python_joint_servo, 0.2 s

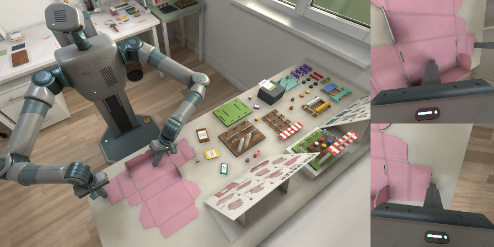R joints 72 41 -70 97 -103 100 -125, 627 -248 12, 0 0 -100, -3 -100 0, 0. L joints 72 32 -75 96 -89 70 -123, 624 27 16, -1 -51 -86, -3 -86 51, 0. Torso joints 550. Base. Camera 1110 -30 941, -53 28 -80, 54 84 -6
right.servo_j([1.259, 0.709, -1.217, 1.702, -1.793, 1.745, -2.183])
right.gripper.move(0.000)
left.servo_j([1.261, 0.554, -1.310, 1.668, -1.546, 1.220, -2.142])
left.gripper.move(0.000)
torso.move(0.550)
base.move(0.000, 0.000, 0.000)

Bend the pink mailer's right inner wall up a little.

right.servo_j([1.269, 0.699, -1.217, 1.690, -1.788, 1.751, -2.192])
left.servo_j([1.246, 0.544, -1.328, 1.654, -1.565, 1.215, -2.144])
torso.move(0.548)
